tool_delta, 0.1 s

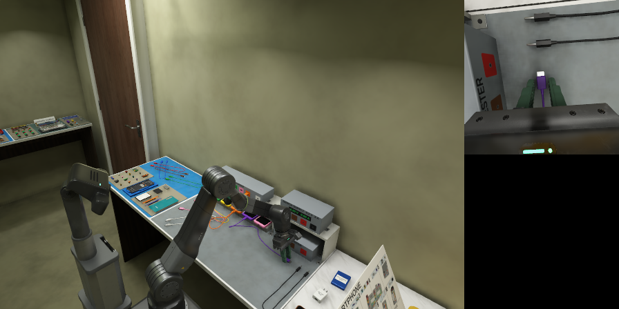R 263 998 994, 18 97 -19, -70 -1 -71, 24. Base. Camera 1013, 0 43 90, 100 -1 0

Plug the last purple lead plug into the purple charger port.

R500500500500500500476 B500500500
